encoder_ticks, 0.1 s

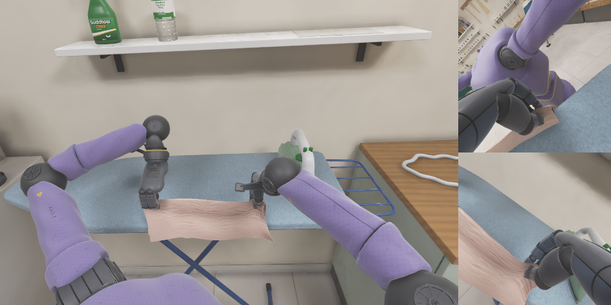R joints 133 -12 -92 66 -85 55 -139, 555 225 944, -5 16 -99, 70 71 8, 0, tips 18 28 105, 26 40 106, 7 40 106. L joints 25 106 13 110 146 -112 -102, 361 417 943, 3 3 -100, 71 70 4, 0, tips 16 -30 105, 26 -45 107, 7 -45 107. Torso joints 117. Camera 143 -130 1420, 58 63 -51, 72 -70 -5
3559,1912,1003,2802,1082,2671,469,0,18,28,105,26,40,106,7,40,106,2330,3249,2199,3299,3711,774,892,0,16,-30,105,26,-45,107,7,-45,107,117

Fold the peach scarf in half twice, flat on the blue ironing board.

3571,1940,996,2857,1080,2665,499,0,22,63,86,26,17,89,7,27,99,2361,3238,2191,3335,3719,780,928,0,22,-66,85,26,-21,90,7,-31,99,117
